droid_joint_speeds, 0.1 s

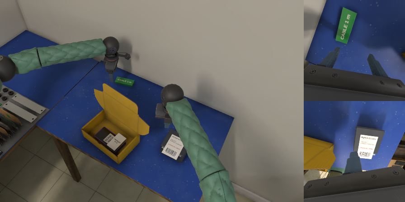R joints 88 42 -86 97 -92 92 -152, 829 -193 195, 0 0 -100, 45 -89 0, 0. L joints 82 33 -86 66 84 -87 -29, 988 261 104, -1 0 -100, -89 -46 1, 78. Torso joints 660. Base. Camera 247 -460 1154, 53 33 -78, 57 -82 5

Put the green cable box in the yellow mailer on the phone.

[0.00, 0.00, 0.00, 0.01, 0.00, 0.00, 0.00, 1.00, 0.08, -0.53, -0.08, -0.95, 0.06, 0.04, -0.83, 0.29, -0.004, 0.000, 0.000, 0.00]
